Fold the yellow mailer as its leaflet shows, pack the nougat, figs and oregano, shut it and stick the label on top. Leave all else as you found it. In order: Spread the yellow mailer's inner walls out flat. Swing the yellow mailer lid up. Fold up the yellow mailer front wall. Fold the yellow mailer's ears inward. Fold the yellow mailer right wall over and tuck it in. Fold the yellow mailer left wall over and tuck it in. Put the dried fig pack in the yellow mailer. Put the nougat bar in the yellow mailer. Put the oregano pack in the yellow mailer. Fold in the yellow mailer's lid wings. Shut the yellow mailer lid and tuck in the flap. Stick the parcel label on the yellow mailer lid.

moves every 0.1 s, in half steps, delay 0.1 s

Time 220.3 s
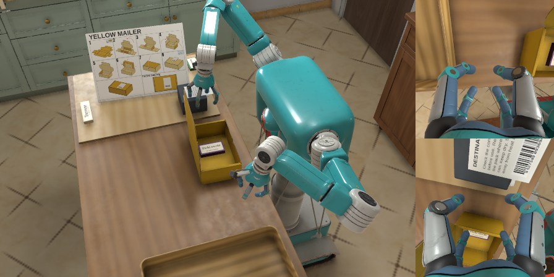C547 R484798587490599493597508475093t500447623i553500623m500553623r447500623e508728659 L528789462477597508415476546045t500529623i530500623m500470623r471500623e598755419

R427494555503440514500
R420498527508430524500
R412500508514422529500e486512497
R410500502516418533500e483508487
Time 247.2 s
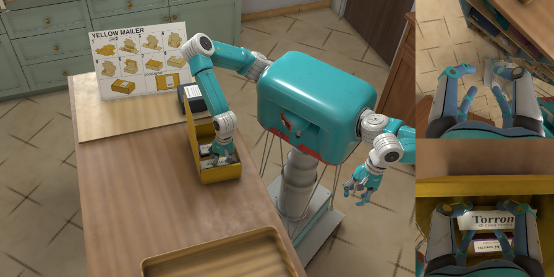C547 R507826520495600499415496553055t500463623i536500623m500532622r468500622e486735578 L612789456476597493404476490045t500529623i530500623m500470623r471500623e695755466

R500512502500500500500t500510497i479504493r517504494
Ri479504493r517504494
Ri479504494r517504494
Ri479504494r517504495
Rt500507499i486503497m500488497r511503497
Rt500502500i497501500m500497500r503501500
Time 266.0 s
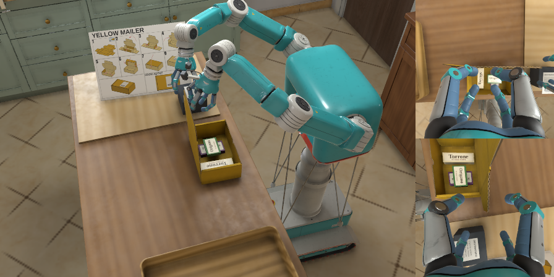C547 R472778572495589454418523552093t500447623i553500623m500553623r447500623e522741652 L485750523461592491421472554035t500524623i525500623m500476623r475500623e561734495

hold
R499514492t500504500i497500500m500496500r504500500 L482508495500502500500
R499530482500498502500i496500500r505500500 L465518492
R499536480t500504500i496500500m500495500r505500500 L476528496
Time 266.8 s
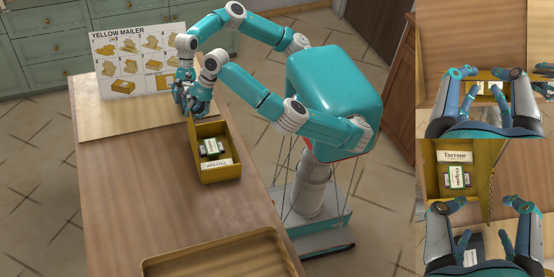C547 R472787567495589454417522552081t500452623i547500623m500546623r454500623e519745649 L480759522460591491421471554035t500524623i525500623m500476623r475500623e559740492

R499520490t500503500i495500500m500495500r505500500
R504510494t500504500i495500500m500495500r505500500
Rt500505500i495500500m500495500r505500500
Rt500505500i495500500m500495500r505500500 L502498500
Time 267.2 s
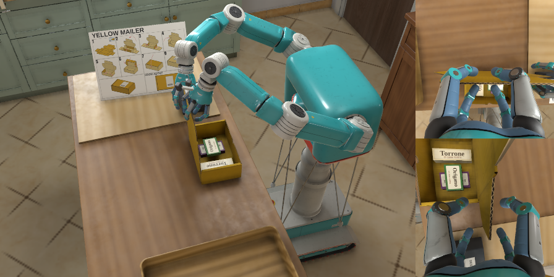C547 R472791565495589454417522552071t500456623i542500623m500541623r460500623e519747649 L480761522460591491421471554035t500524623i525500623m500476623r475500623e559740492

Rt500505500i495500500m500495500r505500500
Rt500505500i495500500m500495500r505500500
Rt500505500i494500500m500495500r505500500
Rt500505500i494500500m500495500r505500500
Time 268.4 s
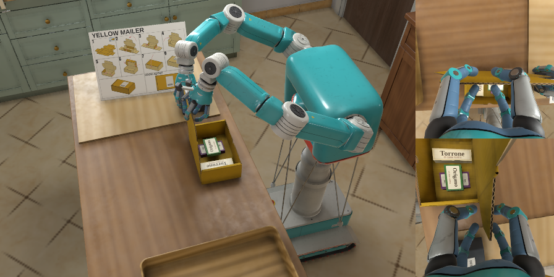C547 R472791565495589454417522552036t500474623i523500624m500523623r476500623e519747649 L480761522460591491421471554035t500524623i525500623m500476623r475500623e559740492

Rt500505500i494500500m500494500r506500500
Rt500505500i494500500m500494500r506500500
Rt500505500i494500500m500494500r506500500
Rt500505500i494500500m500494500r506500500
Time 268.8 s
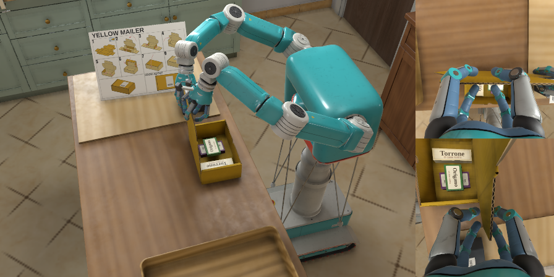C547 R472791565495589454417522552021t500481623i516500624m500515624r483500624e519747649 L480761522460591491421471554035t500524623i525500623m500476623r475500623e559740492

Rt500505500i493500500m500494500r506500500
Rt500505500i493500499m500493499r506500499
Rt500505500i493500499m500493499r506500499
Rt500505500i498500499m500493499r501500499
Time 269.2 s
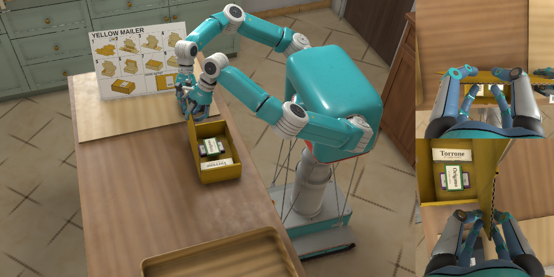C547 R472791565495589454417522552010t500486623i510500624m500510624r488500624e519747649 L480761522460591491421471554035t500524623i525500623m500476623r475500623e559740492

Rt500505500m500499499
Rt500507496i488500493m500488493r511500494 Lt500496501i497500501m500503501r505500500
Rt500517488i471500480m500472479r528500481 Lt500496501i496500501m500504501
Rt500526478i461500463m500462463r538500466 Lt500495500i495500500m500504500r506500500
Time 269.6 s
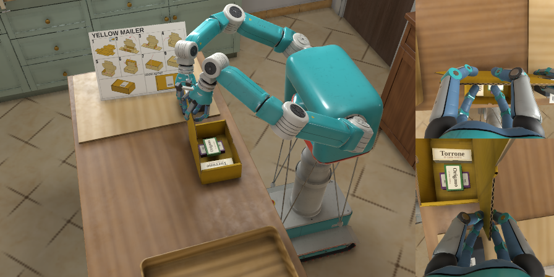C547 R472791565495589454417522552005t500490624i509500624m500508624r489500623e519747649 L480761522460591491421471554034t500524623i524500623m500476623r476500623e559740492

Rt500527477i461500459m500461458r539500462 Lt500494500i494500500m500506500r506500500
Rt500525479i461500460m500461459 Lt500494500i494500500m500506500r501500500
R500496500500498502500m500462460 Lt500494500i494500500
Ri462500461r538500463 Lt500494499i494500499m500501499r499500499
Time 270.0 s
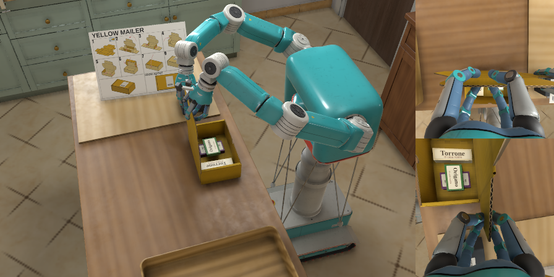C547 R472791565495589454417522552000t500493621i507500623m500506623r491500622e519747648 L480761522460591491421471554022t500517624i518500624m500481624r481500624e559740492

Lt500494499i494500499m500500499
Lt500494500i494500500
Li495500500
Lt500495500i495500500
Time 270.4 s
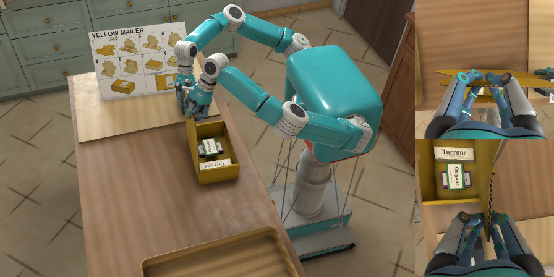C547 R471791565495589454417521551000t500493621i506500623m500506623r491500622e519747648 L480761522460591491421471554014t500509623i512500623m500481623r480500623e559740492

Lt500495500i494500500
Li494500500
Lt500495497i492500496m500508497r507500498
Lt500487490i481500486m500519490r518500491
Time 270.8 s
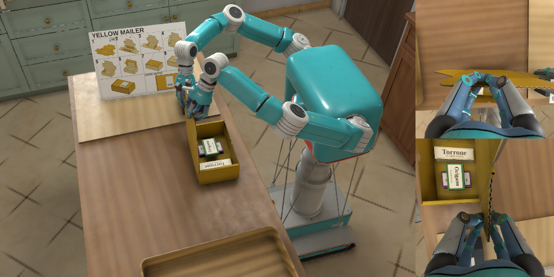C547 R471791565495589454417521551000t500493621i506500623m500506623r491500622e519747648 L480761522460591491421471554011t500506625i508500625m500481623r480500623e559740492

Rt500524480i462501461r538501462 Lt500485489i478500483m500522488r521500489
Lt500482487i476500480m500522486r521500487
Lt500480485i472500477m500521486r523500485
Lt500478484i471500476m500522485r524500484
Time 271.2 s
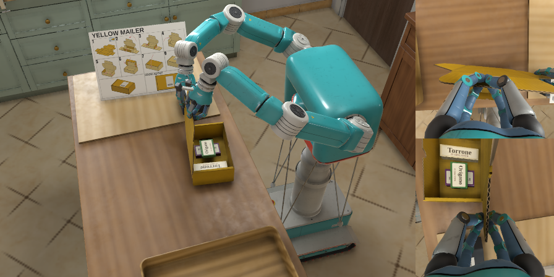C547 R471791565495589454417521551000t500493621i506500623m500506623r491500622e519747648 L480761522460591491421471554003t500505623i506500623m500488620r485500621e558740492

Lt500477482i470500473m500524483r526501482
R504496500i462501461r538501462 Lt500475479i467500468m500527479r529501478
R504496500500500500500i462501461r538501462 Lt500473476i464500464m500530475r532501474
Ri462501461r538501462 Lt500472476i463500462m500531474r533501473
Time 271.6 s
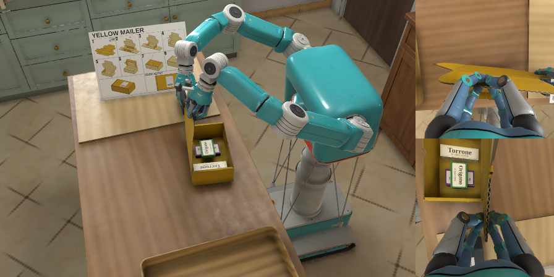C547 R471791565495589454417521552000t500493621i506500623m500506623r491500622e519747648 L480761522461592491421471554002t500505622i506500622m500489620r486500621e558740492

Ri462501461m500462459r538501462 Lr532501473
Ri462501461r538501462 L504496502498500504500i463500461r532501473
Ri462501461r538501463 L516498505495500518500m500530475r532502473
Ri462501461r538502462 L528500506492498533500r532502473
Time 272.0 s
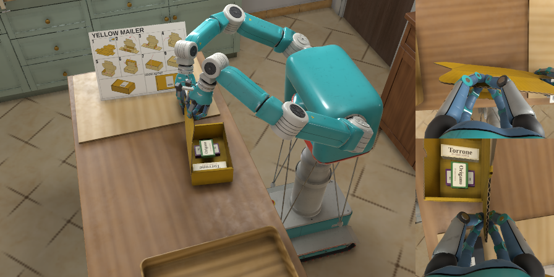C547 R471791565495589455417522552000t500493621i506500623m500506623r491500622e519747648 L481761522459591490422470555002t500504622i506500622m500489620r487500620e560740488

Ri462502461r538502462 L536504506491498541500i463501461r532502474
Ri462502461r538502462 L537510510491500547500i463501461r531502474
R500498502i462502461r538502463 L533516510489500549500t500474478i465501465m501527479r529502478
Ri462502461r538502463 L531522510487500549500t500479484i470502474m501520487r522503486
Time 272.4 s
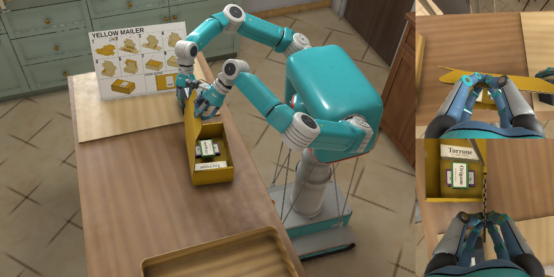C547 R472791565494589454417521551000t500492622i506500623m500506623r491500622e519747648 L487763523433572484434451557002t500505623i506500622m500489620r487500620e567739474

Ri462502461r538502463 L529526510487500549500t500478483i469502472m501522485r523503484
Ri462502461r537502463 L527532508487500549500t500475480i466502467m501525481r526503481
Ri462502461r537502463 L521538509487500549500t500473477i464502462m501528478r528503478
Ri462502461r537502463 L514542507487500549500t501472475m501530475r529503475
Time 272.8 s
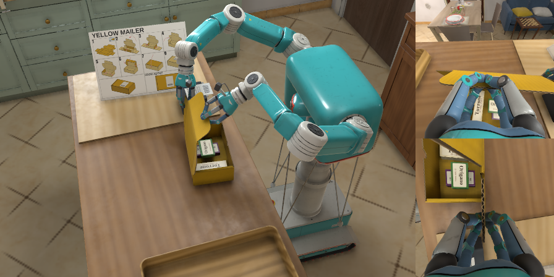C547 R471792565494589455417521551000t500492622i506500623m500506623r492500622e519747648 L492768524411541479455435562002t500505622i506500622m500490620r488500620e569742469

Ri462502461r537502463 L508546505487502549500i464500462m501529475r529504476
Ri462502461r537502462 L502548504489500547500t501472476m501529476r528504477e467534518
Ri462502461r537502463 L499548510491500541500t501473476m501529476r528504477e472488554
Ri462502461r537502463 L495540508492502529500t501473476m502529476r527504477e488432589
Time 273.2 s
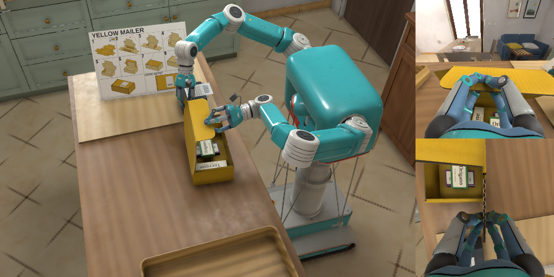C547 R471792566494589455417521552000t500492622i506500623m500506623r492500622e519747648 L494776525403504477481428567001t500504622i506500622m500490620r490500620e563746474

Ri462502461r537502462 L490532507493502518500t501473476m502529476r527504477e495418613
Ri462502461r537502462 L488530501495500514500t501473476m502529475r527505477e494440617
Ri462502461r537502462 L488530499495500514500m500532470r530500473e489472603
Rt500524481i462502461r537502463 L490522501496500506500e490492563
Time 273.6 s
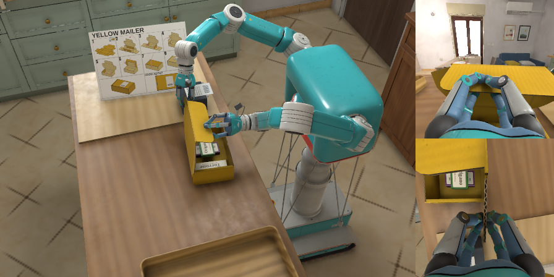C547 R471792566494589455417521552000t500493621i506500623m500506623r492500622e519747648 L493780525404486478494429570001t500504622i506500622m500489621r489500620e563733492

Ri462502461r537502463 Le496500524
Ri462502461r537502463
Ri462502461m500461458r537502462
Ri462502461r537502462 L500502502502498476500
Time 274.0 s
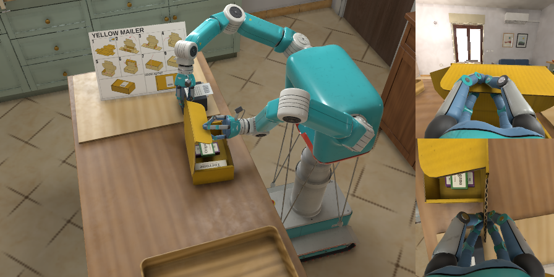C547 R471792566494589455418521553000t500493621i506500623m500506623r492500623e519747648 L492781525405479478499430571001t500504622i506500622m500489621r489500620e562732500

Ri462502461r537502462 L506486502505498458500
Ri462502461r537502462 L510476503509500449500
Ri462502461r537502462 L508474501511500449500e566446466
Ri462502461r537503462 L504472502509500451500e564452474
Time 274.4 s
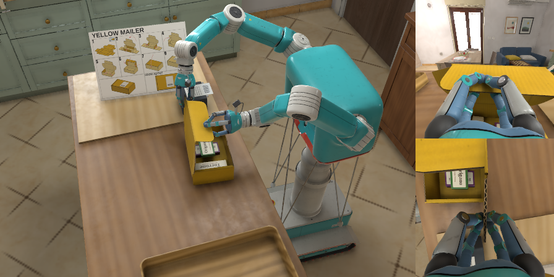C547 R471792566494589455417521552000t500492622i506500623m500506623r492500622e519747648 L493777525403505477480429567001t500504622i506500622m500490620r490500620e574721493

Ri462502461r537503462 L500468500509500451500m500531471
Ri462503461r537503462 L496466500511500453500e542482469
Ri462503461r537503462 L494464500511500455500e526494470
Ri462503461r537503462 L496474502508502471500
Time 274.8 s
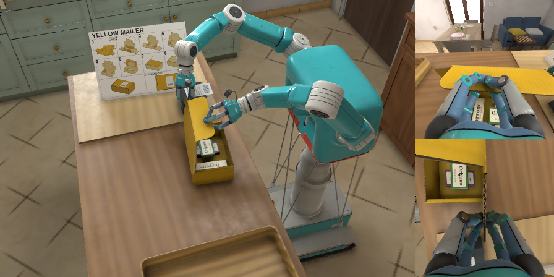C547 R471791566494589455417521552000t500492622i506500623m500506623r492500622e519747648 L493772525409535478460434563000t500504622i506500622m500490620r490500620e582716488

Ri462503461r537503462 L500486504503502490500
Ri462503461r537503462 L500494504500500498500
Ri462503461r537503462
Ri462503461r538503462 Lt500477482i468500471m500526479r525500480
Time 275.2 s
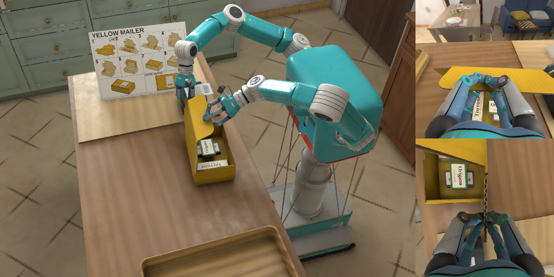C547 R471791566494589455417521552000t500493622i506500623m500506623r492500622e519747648 L493769525414547480452437561000t500504622i506500622m500490620r490500620e584716486

Rt500523482i462503461r538503462 Lt500490494i486500491m500511493r511500493
Ri462503461r538503462 Lt500501500i501500500m500499500r499500500
Ri462503461r538503462 Lt500502500i502500500m500498500r498500500
Ri462503461r538503462 Lt500503500i503500500m500497500r497500500
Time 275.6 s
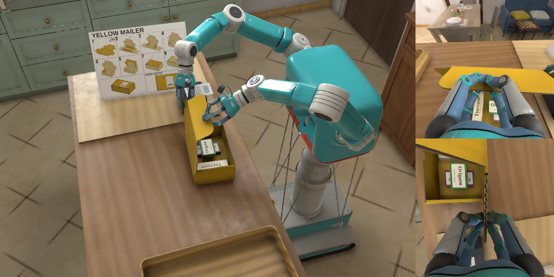C547 R471791566495589455417521552000t500493622i506500623m500506623r492500622e519747648 L493769525414547480452437561004t500506623i508500623m500489621r489500620e584716486

Ri462503461m500461457r538503462 L502496502t500503499i503500499m500496500r496500500
Ri462503461r538503462 Lt500515500i513500500m500486502r486500502
Ri462503461r538503462 Lt500522499i516500500m500482502r479500502
Ri462503461r538503462 Lt500516500i514500501m500487502r485500502
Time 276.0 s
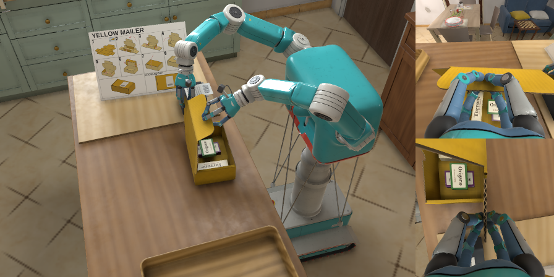C547 R471791565495589454417521552000t500492622i506500623m500506623r492500622e519747648 L493769525414547480452437561022t500516623i515500622m500481622r480500621e584716486

Ri462503461r538503462 Lt500507500m500495501r494500501
Ri462503461r538503462 Lt500500501m500501501r502500501
Ri462503461r538503462 Li502500500
Ri462503461r538503462 L504496500r503500500
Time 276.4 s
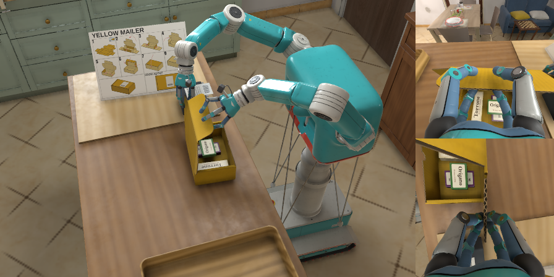C547 R471791565495589454417521552000t500492622i506500623m500506623r492500622e519747648 L493769525414547480452437561041t500527623i526500623m500473623r471500623e584716486

Ri462503461r538503462 L524486504
Ri462503461r538503462 L547472507500502498500
Ri462503461r538503462 L551466481497510488500
Rt500523483i462503461r538503462 L542468445494520474500e552516412
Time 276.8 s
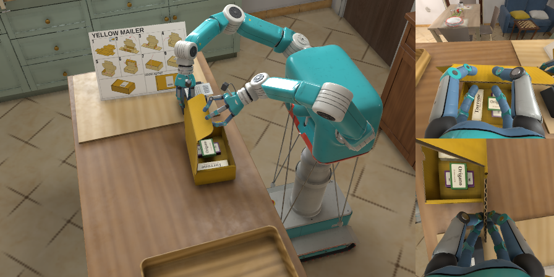C547 R471791565495589454417522551000t500492622i506500623m500506623r492500622e519747648 L499766525414548481452439562039t500527623i526500623m500474623r473500623e591714481

Ri462503461r538503462 L533470418494530464500
Ri462503461r538503462 L526472406495536462500
Ri462503461r538503462 L512484415492544464500e526558416
Ri462503461r538503462 L495500426484552467500e496558442
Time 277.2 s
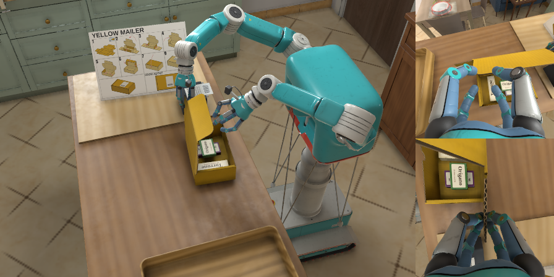C547 R471791565495589454417521551000t500492622i506500623m500506623r492500622e519747648 L505761510425566495453451573039t500526623i527500623m500474623r473500623e600720465

Ri462503461r538503462 L481510429482556469500
Ri462503461r538503462 L480510433486558473500
Ri462503461r538503462 L482510433490562477500
Ri462503462r538503462 L480512433493564480500
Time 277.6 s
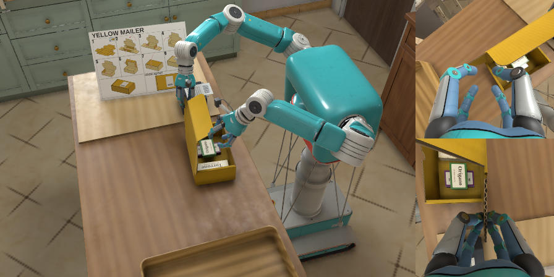C547 R471791565495589454417522551000t500492622i506500623m500506623r492500622e519747648 L502763493447583517482470594039t500526623i527500623m500474623r473500623e594734455

Rt500522483i462503462r538503462 L474520444491568489500
Ri462503462r538503462 L469528458488574501500
Ri462503462r538503462 L466534470487580511500
Ri462503461m500461456r538503462 L463540480485582519500e443538516
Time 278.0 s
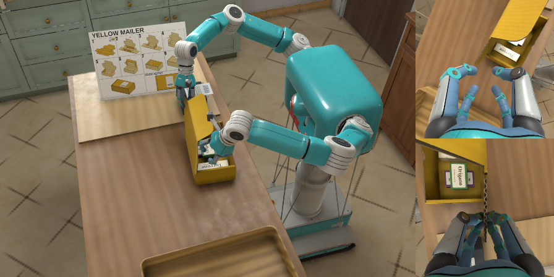C547 R471791565495589454417521551000t500492622i506500623m500506623r492500622e519747648 L496768482466587534532477592039t500526623i527500623m500474623r473500623e582743456

Ri462503461r538503461 L462542499489566519500
Ri462504461r538504461 L465538514493540513500
Ri462504461r538504461 L477524516496520506500
Ri462504461r538504461 L492506507
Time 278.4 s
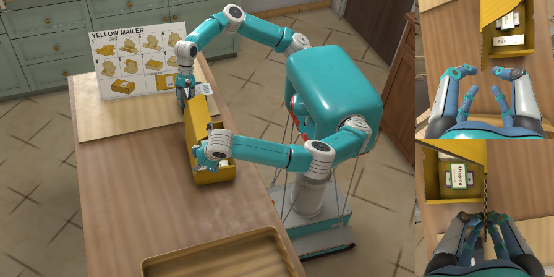C547 R471791565495589454417522551000t500492622i506500623m500506623r492500622e519747648 L488778482473587541569488571039t500526623i527500623m500474623r473500623e573749460

Ri462504461r538504461
Ri462504461r538504461
Ri462504461r538504461
Ri462504461r538504461
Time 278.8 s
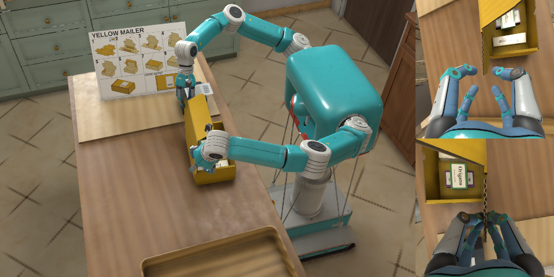C547 R471791565495589454417522551000t500492622i506500623m500506623r492500622e519747648 L487778482473587542570488571039t500526623i527500623m500474623r473500623e573749460

Ri462504461r538504461 L502502504498502502500t500495500i495500500m500506500r504500500
Ri462504461r538504461 L499518510498506506500
Ri462504461r538504461 L497532514499506510500t500495500i495500500m500506500r504500500
Ri462504461r538504461 L493538516499506508500t500495500i495500500m500506499r505500500
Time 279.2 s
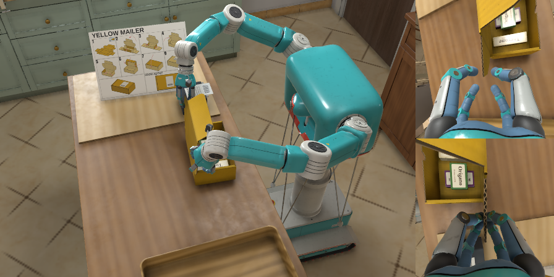C547 R471791565495589454417522551000t500492622i506500623m500506623r492500622e519747648 L487781484471586542572491569031t500522623i523500623m500478624r476500623e574750458

Ri462504461r538504461 L491538519498504506500t500495500i495500500m500506500
Ri462504462r538504462 L489534521t500495500i495500500m500506500r505500500
Ri462504462r538504462 L493528514t500495500i495500500m500505500r505500500
Rt500522484i462504462r538504462 L497514508t500495500i495500500m500506500r505500500
